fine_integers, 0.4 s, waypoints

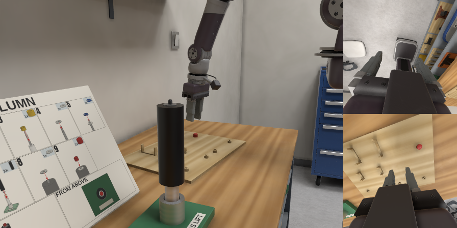R -69 -627 114, -2 -11 -99, -97 26 0, 32. L 381 157 232, 0 0 -100, 0 -100 0, 94. Base. Camera 879 -250 356, -88 -43 -22, -44 90 -2
-6917,-62674,11416,18625,-24234,1052,3187,38138,15692,23164,-31407,3,24,9400,0,0,0

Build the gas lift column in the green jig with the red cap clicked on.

-15908,-65719,6062,17020,-25833,458,3187,38092,15679,23182,-31407,1,16,9400,0,4,-3
